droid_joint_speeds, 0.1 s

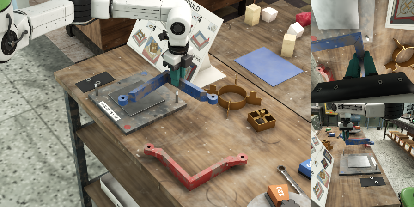R joints -32 77 89 74 -77 -88 38, 882 -85 140, 0 0 -100, 99 17 0, 15. Torso joints 527. Base. Camera 30 -1167 1164, 44 63 -63, 81 -58 -1

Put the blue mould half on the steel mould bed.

[-0.43, 0.02, 0.07, 0.08, -0.04, 0.05, 0.55, 1.00, 0.001, 0.000, 0.000, 0.00]
